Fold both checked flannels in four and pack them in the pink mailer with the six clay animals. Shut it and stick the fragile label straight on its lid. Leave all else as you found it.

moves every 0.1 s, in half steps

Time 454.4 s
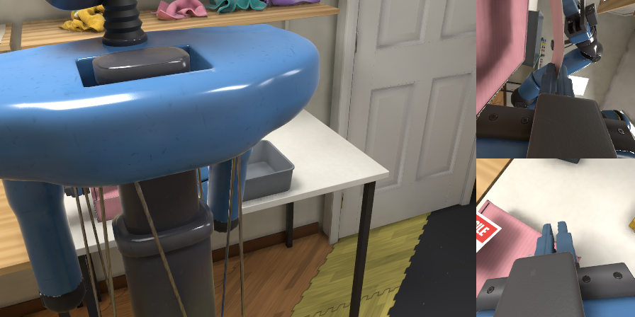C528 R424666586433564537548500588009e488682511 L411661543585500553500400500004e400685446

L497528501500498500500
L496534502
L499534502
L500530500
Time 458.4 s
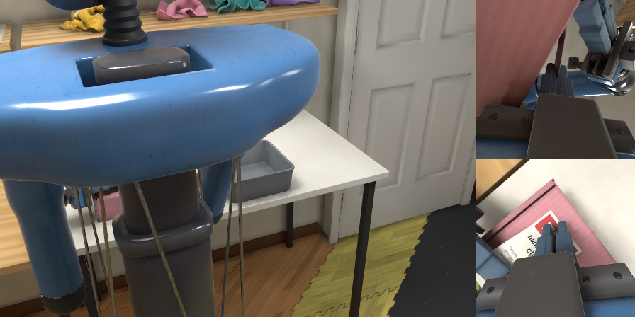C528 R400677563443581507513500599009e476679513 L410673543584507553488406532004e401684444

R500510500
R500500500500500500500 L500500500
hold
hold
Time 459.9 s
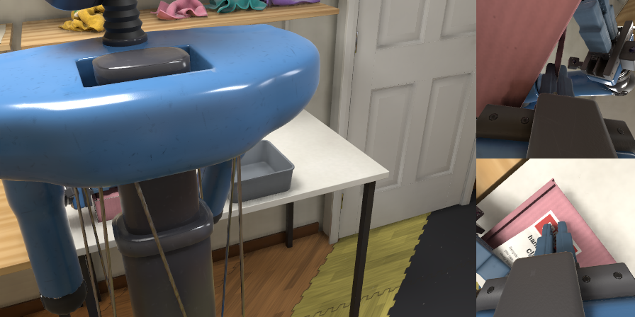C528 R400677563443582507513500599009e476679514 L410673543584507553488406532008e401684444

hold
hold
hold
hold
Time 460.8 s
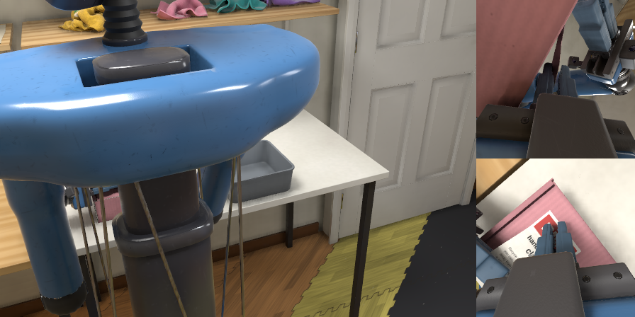C528 R400677563443582507513500599008e476679514 L411672542584507553488406532011e401684444

L505490475
L505490475
L505490475500500500509
L496484472
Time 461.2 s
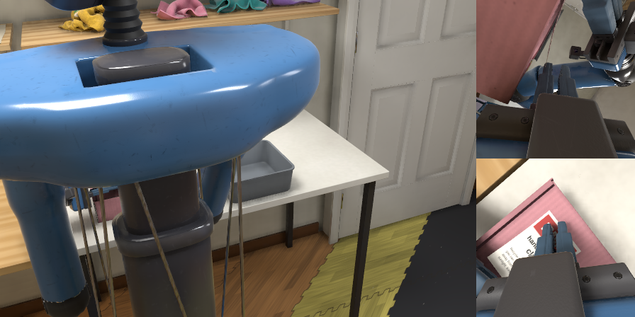C528 R400677563443582507513500599008e476679513 L412670537584508554488406532011e404684440

L481480468500500500518
L466476471
L453472473500500500511
L442470476
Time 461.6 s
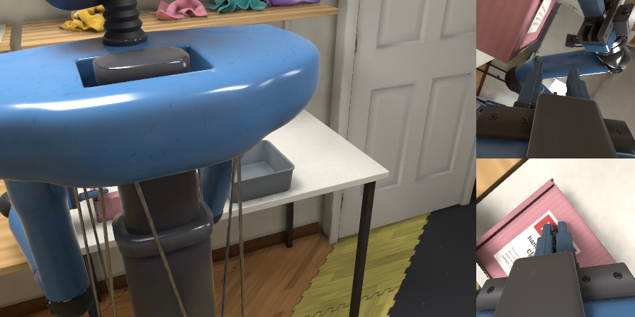C528 R400677563443582507513500599009e476679513 L405665530584508554488406532039e406684441

L436470479500502500507
L432472481
L432476486500500500504
L442480489
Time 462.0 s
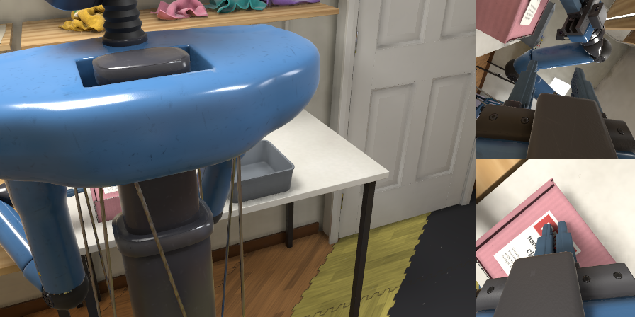C528 R400677563443582507513500599009e476679514 L391659525584508554489406532050e400685449

L455484494
L473492498
hold
L500500500
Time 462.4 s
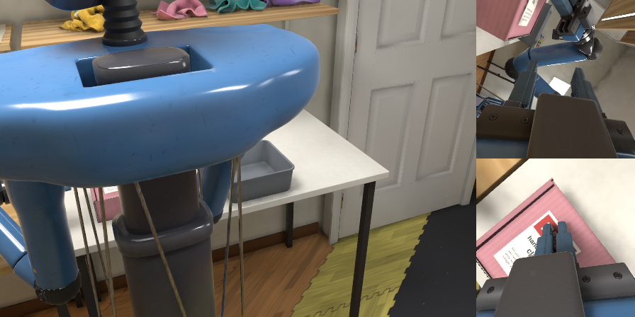C528 R400677563443582507513500599009e476679514 L384657524584508554488406532050e396685452

hold
R500504500500500500505
R500498500500504500500
R500492500498508499507
R501488498500514500500
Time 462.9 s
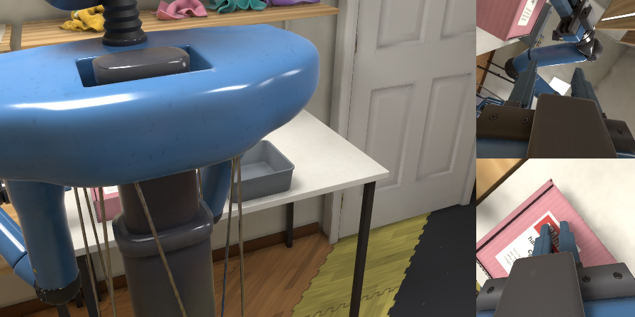C528 R400677563444582509516500599016e476679513 L384657524584508554488406532050e396685452

R502488497500520500505
R504492493500526500500
R503496490500532500505
R505498487502536501500
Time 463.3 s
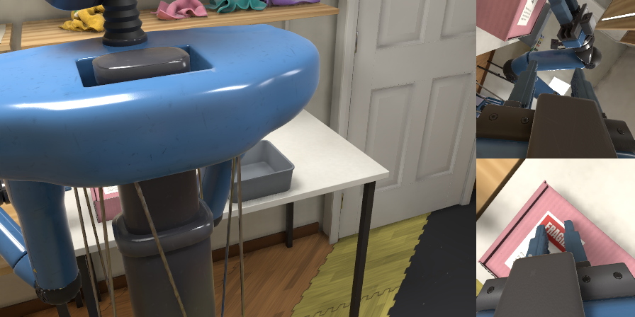C528 R401675562446582520535500594026e476680510 L384657524584508554488406532050e396685452

R506500485500536500504
R506500485499534502500
R507500483500534500500
R510502483500534500500
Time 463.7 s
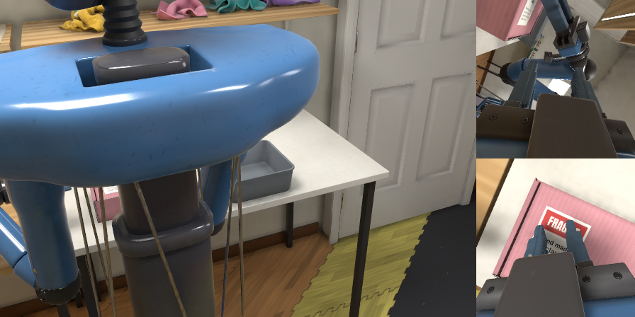C528 R403675559454582533559500581030e477681505 L384657524584508554488406532050e396685452

R511504485500534500500
R510506487500534500500
R509508489500532500500
R505508491500522500500
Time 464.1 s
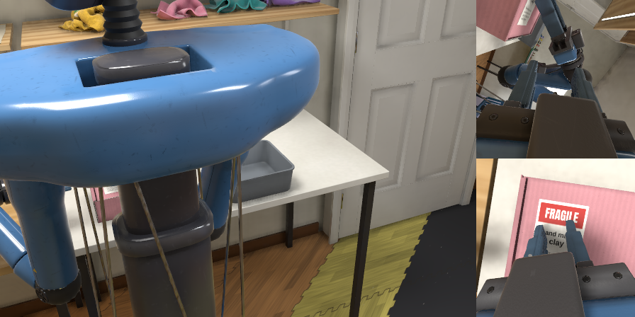C528 R405676556463582544578500563030e478682501 L384657524584508554488406532050e396685452

R502508497500512500500
R500508500
R500506500
R500504500500500500500
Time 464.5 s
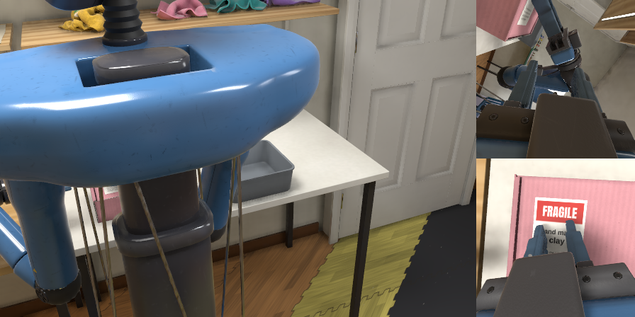C528 R405677555466582547581500559030e478682500 L384657524584508554488406532050e396685452

hold
R500504500
hold
hold
hold
R500506500
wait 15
R500494500
R501490498
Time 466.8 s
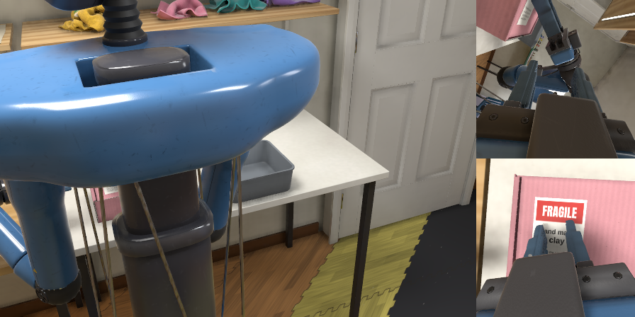C528 R405677555466582547581500558030e478682500 L384657524584508554488406532050e396685452

R503488490498500499500
R508490479
R514494464
R517498455
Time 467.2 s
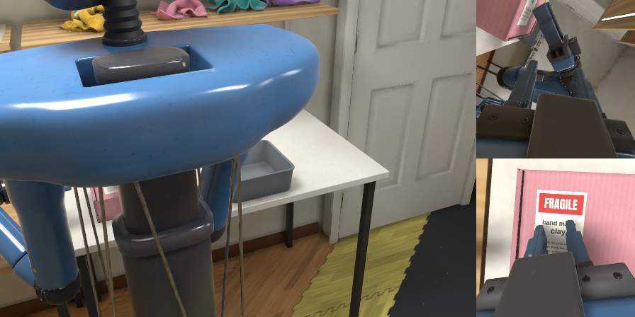C528 R407675551467582546581500558030e479682499 L384657524584508554488406532050e396685452

R512504468498500499500
R504510486
R500512496
R501512498
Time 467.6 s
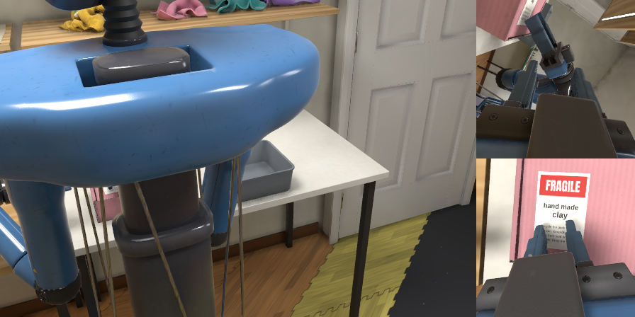C528 R408677546467583546581500558030e482683497 L384657524584508554488406532050e396685452

hold
hold
hold
hold
R499502502
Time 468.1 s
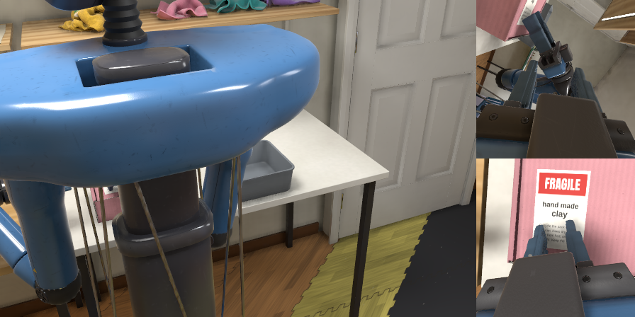C528 R408678546467583546581500558030e482683497 L384657524584508554488406532050e396685452

R500504500
R500506500
hold
R500508500
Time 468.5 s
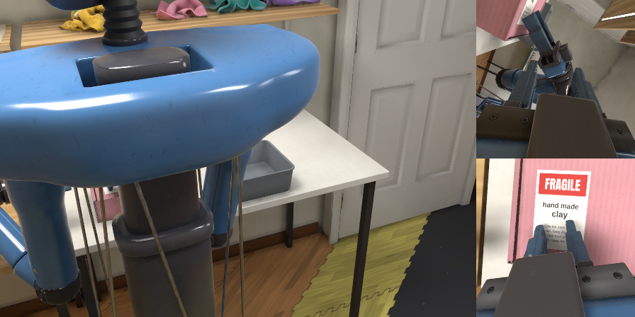C528 R408678546467582546581500558030e483683497 L384657524584508554488406532050e396685452

hold
hold
hold
R500510500
hold
R500508500
hold
hold
hold
R500510500
hold
R500508500
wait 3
R499492502500500500500
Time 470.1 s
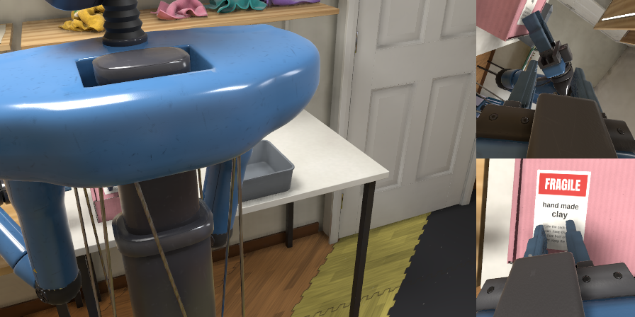C528 R408678546467582546581500558030e483683497 L384657524584508554488406532050e396685452

R499486506
R492484521
R485488542
R474492568
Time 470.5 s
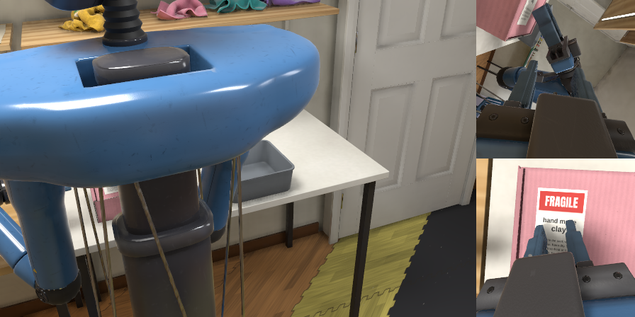C528 R406675553467582546581500558030e478682500 L384657524584508554488406532050e396685452

R468496583
R478502561
R491508527500498500500
R498512508
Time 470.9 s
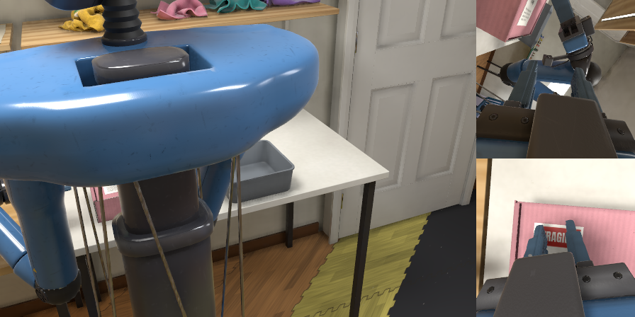C528 R401676564467582546581500559030e472680506 L384657524584508554488406532050e396685452

R499512502
hold
R500502500
hold
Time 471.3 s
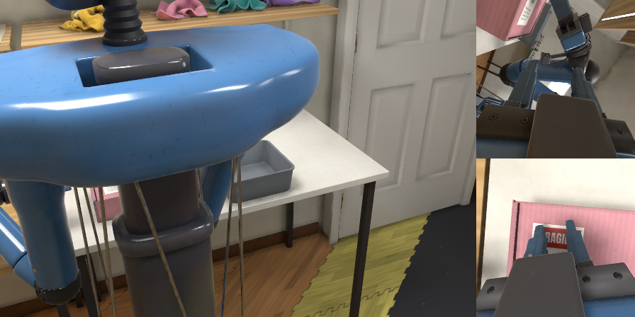C528 R401677564467582546581500559030e473680505 L384657524584508554488406532050e396685452

hold
hold
R500504500
R500506500
R500506500
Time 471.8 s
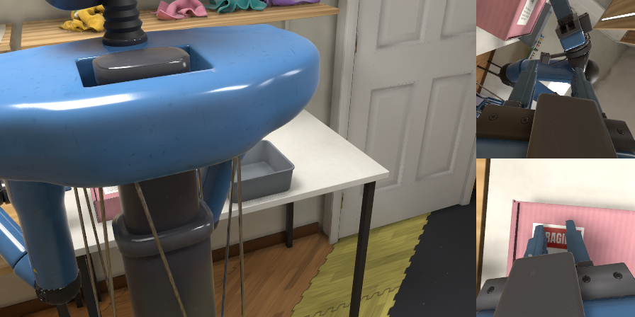C528 R401677564466582546581500559030e474680505 L384657524584508554488406532050e396685452

R500508500
hold
hold
hold
R500510500
hold
R500508500
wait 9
R501498498497500501503 L499498502500500500506
R502488497497502501513 L499498502500500500518
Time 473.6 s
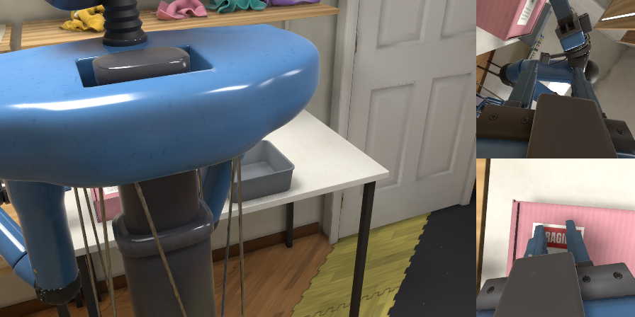C528 R402677564466582546581500559030e474680505 L384657524584508554488406532050e396685452

R505474496501502503500 L500498500
R509468493503500502536 L499498497500500500529
R518468497507500504500 L499496497
R528472500508500507537 L500496500500500500525
